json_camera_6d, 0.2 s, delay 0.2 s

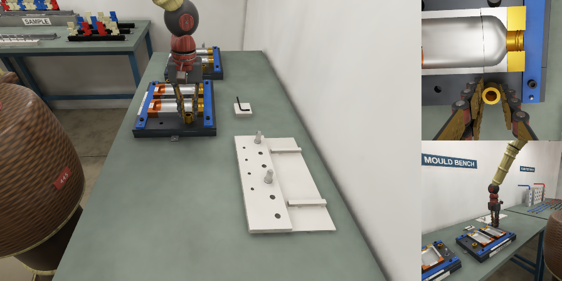R -71 -83 711, -1 74 67, 100 -1 3, 24. Camera 481, -1 -74 -67
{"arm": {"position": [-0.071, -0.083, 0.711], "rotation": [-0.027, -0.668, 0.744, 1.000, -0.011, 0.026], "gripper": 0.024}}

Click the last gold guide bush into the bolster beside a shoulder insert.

{"arm": {"position": [-0.071, -0.081, 0.715], "rotation": [-0.027, -0.668, 0.744, 1.000, -0.014, 0.024], "gripper": 0.000}}
